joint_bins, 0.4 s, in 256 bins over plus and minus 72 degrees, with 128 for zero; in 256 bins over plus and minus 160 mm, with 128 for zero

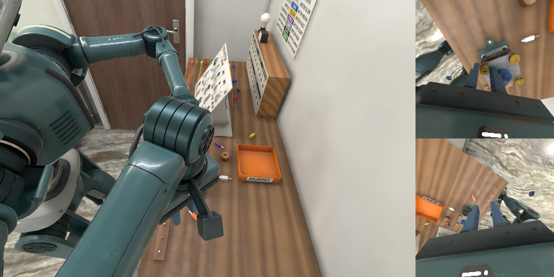R joints 108 68 -81 117 -72 109 115, 362 -297 321, 0 0 -100, -89 -46 0, 26. L joints 94 14 -103 97 -88 77 122, 412 -7 122, 0 -1 -100, 63 -78 1, 25. Torso joints 454. Base. Camera 344 -461 687, 20 66 -72, 97 -23 7

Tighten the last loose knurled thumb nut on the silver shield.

128 128 128 128 128 128 128 60 128 128 128 128 128 128 201 57 127 128 128 128
